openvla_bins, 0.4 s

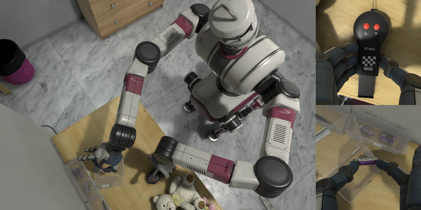R -225 242 835, -47 60 64, -81 -58 -5, 29, tips 0 -26 145, 23 84 143, 0 21 147, -23 84 143. L 10 272 912, -9 52 85, -80 -54 25, 33, tips 0 26 145, 23 -24 147, 0 -24 147, -23 -24 147. Camera 973, 0 -39 -92

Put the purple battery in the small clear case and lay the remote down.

128 128 128 128 128 128 29 128 128 128 128 128 128 128 128 128 128 128 128 128 128 130 128 128 128 36 128 128 128 128 128 128 128 128 128 128 128 128
